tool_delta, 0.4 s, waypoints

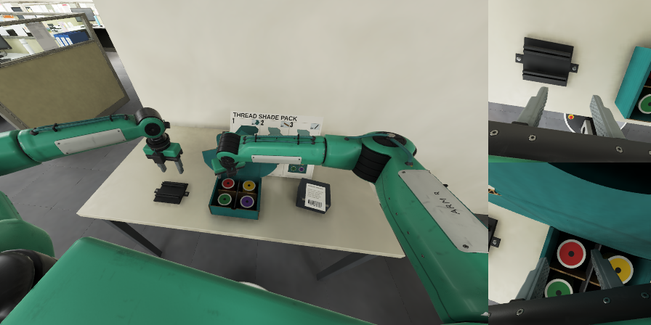R -68 512 429, -13 94 32, 93 0 36, 59. L -278 475 417, 0 100 0, 99 0 -12, 59. Base. Head 14 46. Camera 648, 0 72 69, 100 0 0

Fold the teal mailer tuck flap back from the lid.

R523503410496491517460 L500500500 B500500500
